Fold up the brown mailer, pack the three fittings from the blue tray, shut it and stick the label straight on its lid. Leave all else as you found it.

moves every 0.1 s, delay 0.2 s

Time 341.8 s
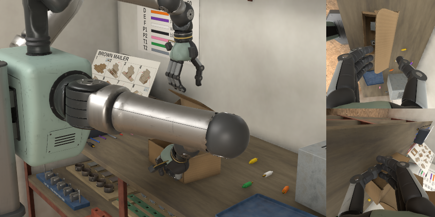C517 R498670638477564573448429547000t500496643i523498643m500508647r477498643e529597517 L519610674504600503586495551060t500550646i523472647m500472646r477472646e440530677

R507502508t500499500m500496499 Lt500489500
L497498501500500499500t500488500
Lt500488500
Lt500488498i500506499m500506499r500506499
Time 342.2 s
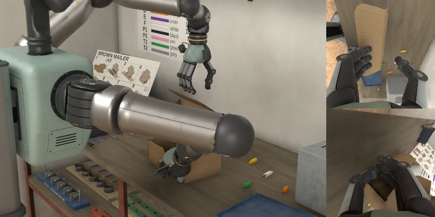C517 R501674643477564573448428547000t500493644i523502646m500508647r477502645e531598521 L524612677499600501586500551052t500541645i523471647m500471646r477471647e444533674

R500500501 Lt500499500i500499500m500500501r500499500
Lt500499500m500499500r500499500
Lt500500501
L497500501
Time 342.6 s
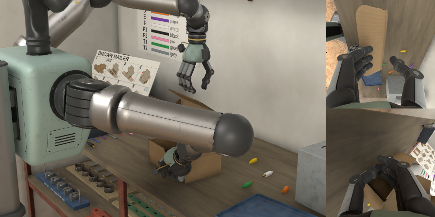C517 R501674643477564573448428547000t500493644i523502646m500507647r477502646e531598521 L524612677500600500586500551041t500532644i523473646m500473646r477473646e444534674

R498499501 L496500503m500499500
hold
Rt500502499 L498500501
hold
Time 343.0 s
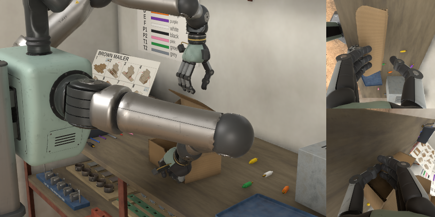C517 R501674643477564573448429547000t500493644i523502646m500507647r477502646e531598522 L524612677500600501586500551043t500531645i523471647m500471646r477471646e444533675

R499499500
L498501500
L497507499
L496515499
L495518499
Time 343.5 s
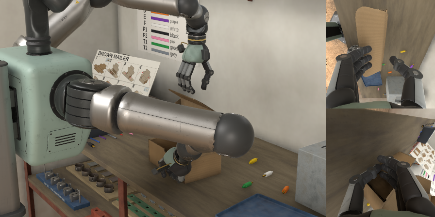C517 R501674643477564573448428547000t500493644i523502646m500507647r477503646e531598522 L524613677500600501586500551043t500531645i523471647m500471646r477471646e444534675

L495518499
L496518498
L496519498
L496518498
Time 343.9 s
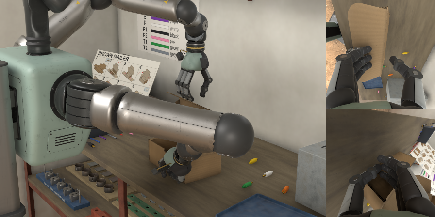C517 R501674644477564573448429547000t500493644i523502646m500507647r477502646e531598522 L523621677500600501586500551043t500531645i523471647m500471646r477471646e445537680

L494519497
L488521494
L481523490i500501500e493502515
L478522489503499495500
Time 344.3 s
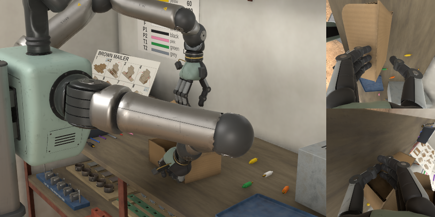C517 R501673643477564573448429547000t500493644i523502646m500507647r477503646e531598522 L521628675500600500586500551043t500531645i523470647m500470646r477470646e444539684

L480520490507500489500i500502500m500501501r500501501
L481520490510500484500m500502501
L481519490512500481500i500502500
L482519490512500480500i500502500r500502500
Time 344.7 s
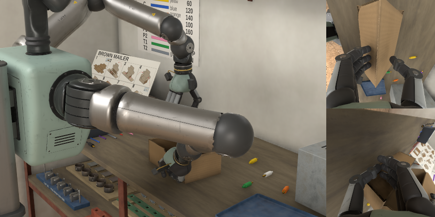C517 R501674643477564573448428547000t500493644i523502646m500507647r477503646e531598522 L513637671510599507586488551044t500531645i523470647m500470647r477470647e438538693

L484517491511500481500
L490512494507500488500m500501500
hold
Lt500498499
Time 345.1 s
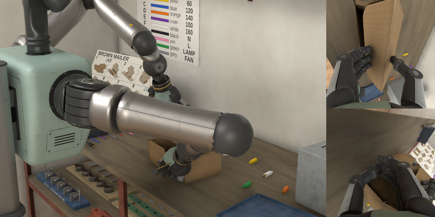C517 R501673643477564573448428547000t500493644i523502646m500507647r477503646e531598522 L506644667536591522578458547044t500532645i523471647m500471647r477471647e436537694

hold
L498501500501500498500t500497499m500501499
L496508498505500493500
L493515496509499488500r500501499e517503482
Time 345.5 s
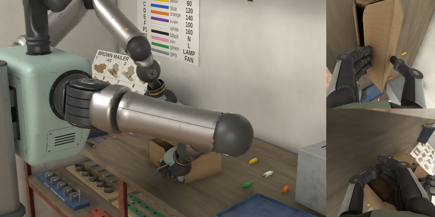C517 R501673644477564573448428547000t500493644i523502646m500507647r477503646e531598522 L506645667537590523577456546044t500532645i523471647m500471647r477471647e436537694

L491519495510499485500i500500501e524506474
L491518495508500486500i500499500
L492513495500500500500
L492507496491500515500t500497500r500501500
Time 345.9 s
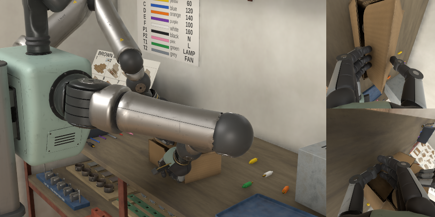C517 R501673643477564573448428547000t500493644i523502646m500507647r477503646e531598522 L504651665552579533567439541043t500531645i523471647m500471646r477471646e444539684

L492504497486500521500i500501500
L491504497485500522500m500500501
L492504496486500521500r500499501e495509516
L494505496487500520500t500497500m500499500r500499500e501510509
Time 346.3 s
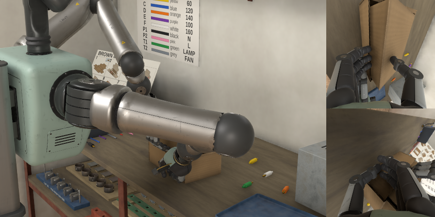C517 R501674644477564573448429547000t500493644i523502646m500507647r477503646e531598522 L500655663535591522578459548042t500531645i523471647m500472646r477472646e440541694

L496506497488500519500e506513505
L496507498489500517500e509515503
L497506500493500510500e507511501
L498504501t500499500
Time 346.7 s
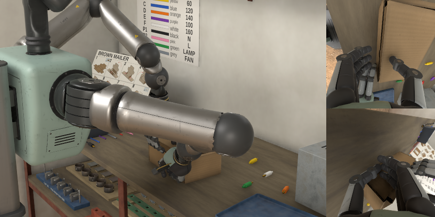C517 R501674643477564573448428547000t500493644i523502646m500507647r477503646e531598522 L498657661506600504585492552041t500529645i523471647m500471646r477471646e442546697

L498502500
L498501500500500500500t500501500
hold
hold
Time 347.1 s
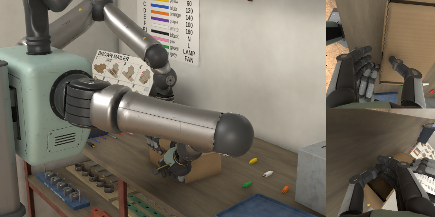C517 R501673643477564573448429547000t500493644i523502646m500507647r477503646e531598522 L498659661500600500585500552041t500529645i523471647m500471646r477471646e442547697

R495491491 L498484500t500499500i500501500
R493482481 L498469500t500500501m500501500r500501500
R498475476498500500500 L495465502497497500500t500501500
R506472477496500500500 L492472505494493500500t500501500
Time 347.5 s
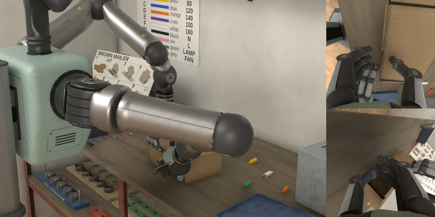C517 R500670640478564573448429547000t500493644i523502646m500507647r477503646e529596517 L498652662500600500585500552041t500529645i523472647m500471646r477471646e440544697

R520466479494501501500 L488482515489487500500m500501500
R533461479492502501500 L483491522484481500500
R540460479490502501500 L480497526481477500500
R543460478489503502500 L478500528479475500500e448527547
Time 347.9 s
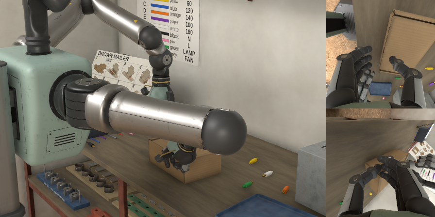C517 R508656629478570568449432553000t500493644i523502646m500507647r477503646e523589506 L493644667501599485574509566041t500530645i523472647m500472646r477472646e427544709

R545464475490504502500 L476502528478474500500e443531542
R548470472492506501500 L476502527478474500500
R551476470493507501500 L476502527478474500500
R552481469493509501500e498490499 L477502526478474500500
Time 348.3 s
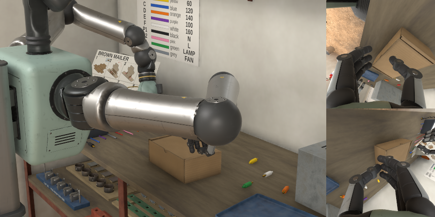C517 R527641618480578560454439565000t500493644i523502646m500507647r477503646e520583502 L484644679513589457545534583041t500530645i523472647m500472646r477472646e402558728

R554484468494510501500 L477502527478474500500
R554486467495510501500 L476502526478475500500
R554488467495510501500 L477502526479475500500
R550489469495510501500 L477503525479474500500
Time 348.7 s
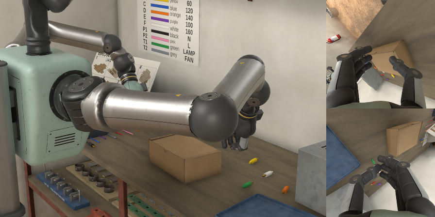C517 R551634604487582556465443575000t500493644i523502646m500507647r477503646e519581501 L475645690533571438512562578041t500530645i523472647m500472646r477472646e374575735

R532493480496507500500 L477503526478474500500
R511497493 L477502525478474499500
L476502525478474499500
L476502525478474500500
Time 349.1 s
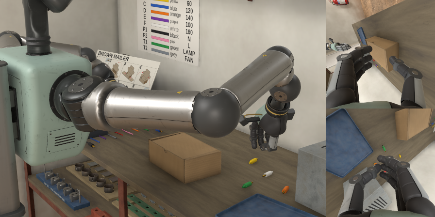C517 R565632595491584553473447580000t500493644i523502646m500507647r477503646e520579503 L466645702558551436486583553041t500530645i523472647m500472646r477472646e349587730

L478502524479474500500
L478502524479474500500
L478501524479474500500
L479501522480475500500
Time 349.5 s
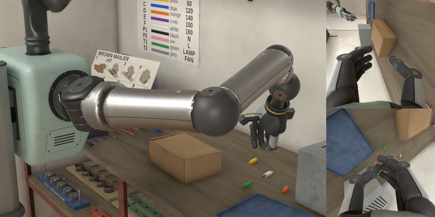C517 R565631595492585553473447581000t500493644i523502646m500507647r477503646e520579503 L457646714580532450471595515041t500530645i523472647m500472646r477472646e330593719

L486501513487485499500
L495500504495495499500
hold
hold
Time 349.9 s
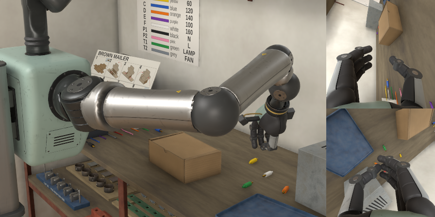C517 R564631595492585553473447581000t500493644i523502646m500507647r477503646e520579503 L451646720590524465471595489041t500530645i523472647m500472646r477472646e321595712

L500499499501500500500
hold
R499498498
R499498498
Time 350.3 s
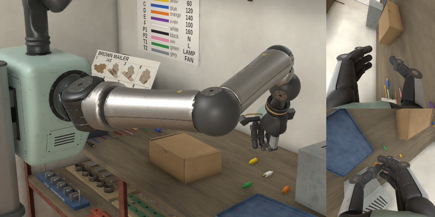C517 R565632595492585553473447581000t500493644i523502646m500507647r477503646e521579503 L452646720590524465471595490041t500530645i523472647m500472646r477472646e321595712

hold
hold
B500501501
B496507510
R499499499 B488517526
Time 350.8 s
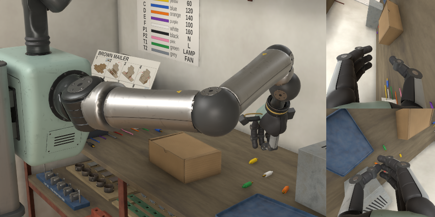C517 R565631595492585553473447581000t500493644i523502646m500507647r477503646e520579503 L452646720590524465471595490041t500530645i523472647m500472646r477472646e321595712

B480527544
B474535556
B471538560
B472537558
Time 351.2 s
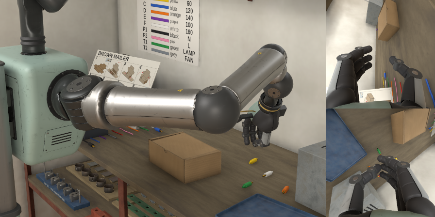C517 R555632613486584552466447578000t500493644i523502646m500507647r477503646e518579521 L430646727593524474472595487041t500530645i523472647m500472646r477472646e295595705

B478530548
L504498497 B485521534
B493509516
hold
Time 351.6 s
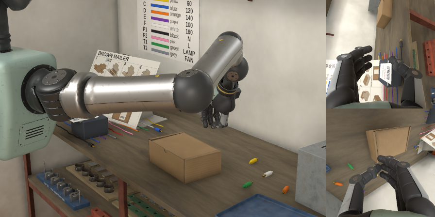C517 R529630643479585549453448571000t500493644i523502646m500507647r477503646e511579544 L388646736597523489475595482041t500530645i523472647m500472646r477472646e264595694

hold
hold
hold
hold
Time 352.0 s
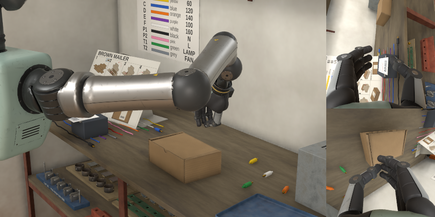C517 R530632645478585548453447571000t500493644i523502646m500507647r477503646e511579544 L387646735597524490474595482041t500530645i523472647m500472646r477472646e263595693

hold
hold
hold
L504513508501501499500
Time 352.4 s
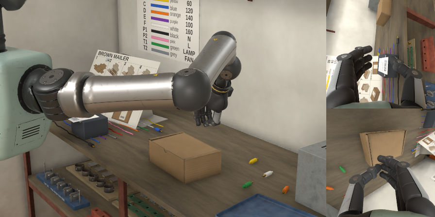C517 R528631645478585548453447571000t500493644i523502646m500507647r477503646e510579544 L386646736597524490475595482041t500530645i523472647m500472646r477472646e263595693

L506526517502501498500
R499499500 L508533522502502497500
L507530520502501497500
L504518511
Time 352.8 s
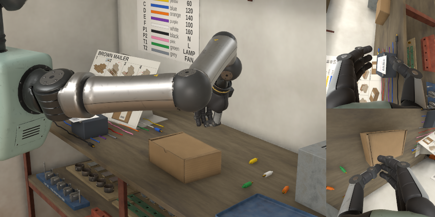C517 R529631645478585548453447571000t500493644i523502646m500507647r477503646e510579544 L388653740597522489476596484041t500530645i523472647m500472646r477472646e270594704

L501505502
L499499498500500500500
hold
hold
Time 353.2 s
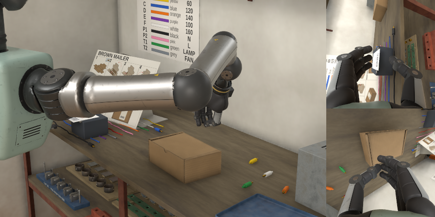C517 R529631645478585548453447571000t500493644i523502646m500507647r477503646e510579544 L390660745597520489478597485041t500530645i523472647m500472646r477472646e275594709

hold
hold
L500499499
L501499499
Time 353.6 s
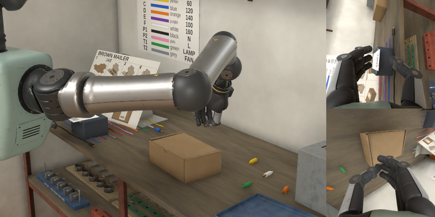C517 R529631645478585548453447571000t500493644i523502646m500507647r477503646e510579544 L390660745597520488478596485041t500530645i523472647m500472646r477472646e275594709

hold
L500499499
hold
hold
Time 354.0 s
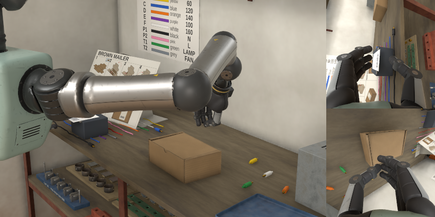C517 R529631645478585548453447571000t500493644i523502646m500507647r477503646e510579544 L391660745597520488478596485041t500530645i523472647m500472646r477472646e275594709

L508502504
L517506509
L520507512e522505519
L517506511e517507514
L513503508e512507509
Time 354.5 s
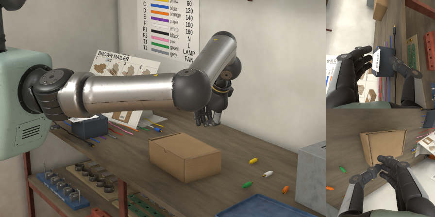C517 R528631645478585548453447571000t500493644i523502646m500507647r477503646e510579544 L396662747597520488478596485041t500530645i523472647m500472646r477472646e281595715

L511500506
L510500506
L509500506
L506500504
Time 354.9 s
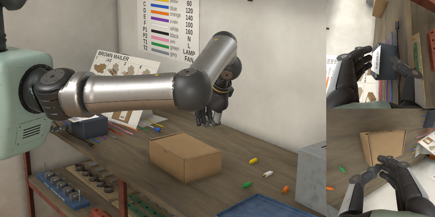C517 R528631645478585548453447571000t500493644i523502646m500507647r477503646e510579544 L402664751597520488478596485041t500530645i523472647m500472646r477472646e286597718

hold
hold
hold
hold
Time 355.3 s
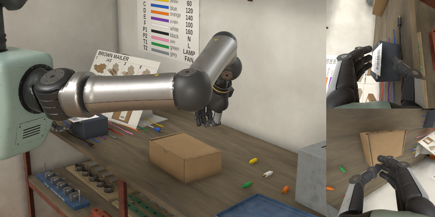C517 R529631645478585548453447571000t500493644i523502646m500507647r477503646e510579544 L404664753597520488478596485041t500530645i523472647m500472646r477472646e287598719

Lt500494501m500503501
Lt500492500m500506499
Lt500489498m500507499
Lt500488497m500507499
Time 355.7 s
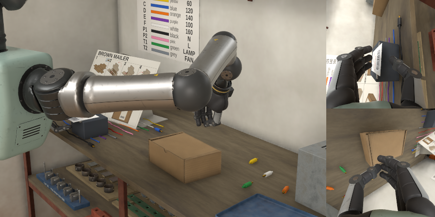C517 R529631645478585548453447571000t500493644i523502646m500507647r477503646e510579544 L404664753597520488478596485035t500526645i523472647m500474647r477472646e287598719

Lt500489497m500507498
Lt500490497m500507498
Lt500491498m500507498
Lt500492498m500506498
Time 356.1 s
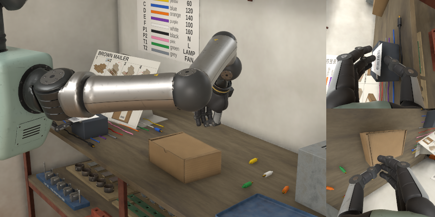C517 R529631645478585548453447571000t500493644i523502646m500507647r477503646e510579544 L404664753597520488478596485016t500516643i523472647m500482645r477472646e287598719

Lt500492498m500506498
Lt500492498m500506498
Lt500492497m500506497
Lt500492497m500506497
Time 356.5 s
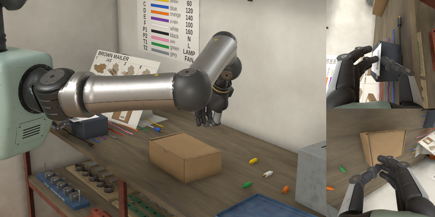C517 R529631645478585548453447571000t500493644i523502646m500507647r477503646e510579544 L404664753597520488478596485000t500506641i523472647m500489643r477472646e287598719

L499499499t500492497
L498495499
L497491499m500507497
L497489498m500508497
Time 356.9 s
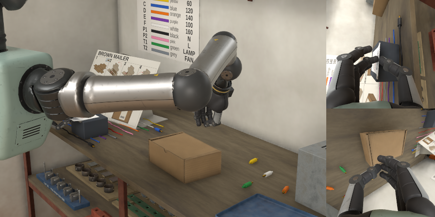C517 R529631645478585548453447571000t500493644i523502646m500507647r477503646e510579544 L404663753597520488478596485000t500502640i523472647m500488643r477472646e287598719

L496488497
L497487497501500499500
L497486498501500498500
L497486497501500498500
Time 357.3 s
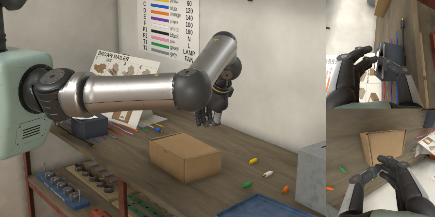C517 R528631645478585548453447571000t500493644i523502646m500507647r477503646e510579544 L403658752597520489479597486000t500502640i523472647m500488643r477472646e284596717

L496485497502500498500
L495483497502500498500
L496482496501500498500
L496480497501500498500
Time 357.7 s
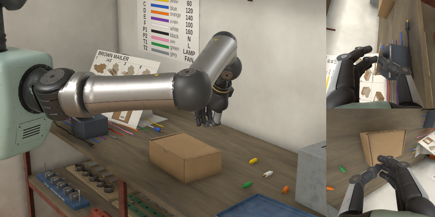C517 R529631645478585548453447571000t500493644i523502646m500507647r477503646e510579544 L401652751598517489482598488000t500502640i523472647m500488643r477472646e280595714

L497477497502500498500
L496476497502500498500
L496476497501500498500
L498484497
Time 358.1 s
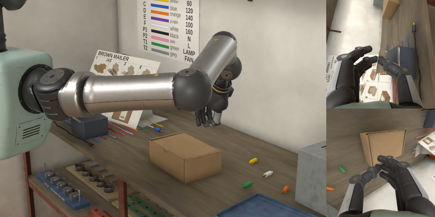C517 R529631645478585548453447571000t500493644i523502646m500507647r477503646e510579544 L400643750598515490484598490000t500502640i523472647m500488643r477472646e276593710

hold
hold
hold
R498503512 L517500487500501499500
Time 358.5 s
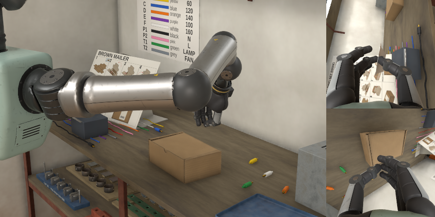C517 R529631645478585548453447571000t500493644i523502646m500507647r477503646e510579544 L399639750599514490485598490000t500502640i523472647m500488643r477472646e274593708

R498506522500501500500 L535500474
R499505518 L544501469
L544501468499501500500
L542500467
